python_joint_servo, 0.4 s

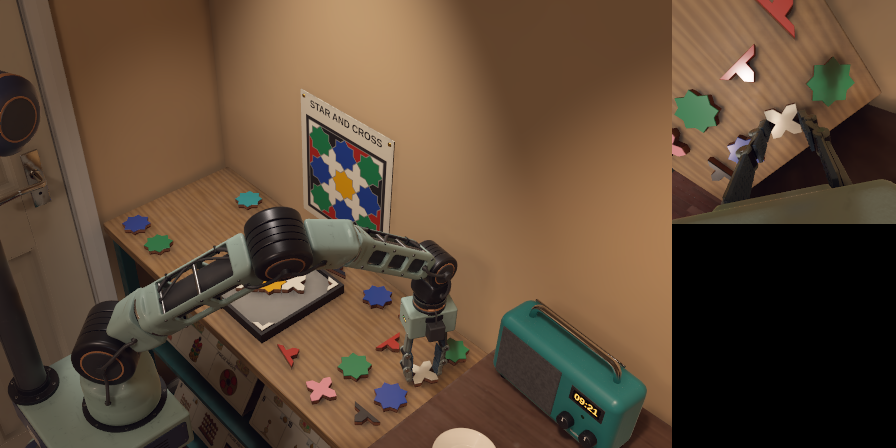R joints 45 49 29 83 -27 55 -72, 550 -254 29, 1 -1 -100, 89 -45 1, 50. Torso joints 313. Base. Camera -295 -927 1241, 52 58 -62, 75 -67 0
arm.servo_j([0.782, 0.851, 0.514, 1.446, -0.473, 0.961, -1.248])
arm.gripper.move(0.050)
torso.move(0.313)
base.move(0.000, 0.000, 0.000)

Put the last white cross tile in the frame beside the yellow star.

arm.servo_j([0.785, 0.836, 0.520, 1.442, -0.465, 0.978, -1.253])
arm.gripper.move(0.041)
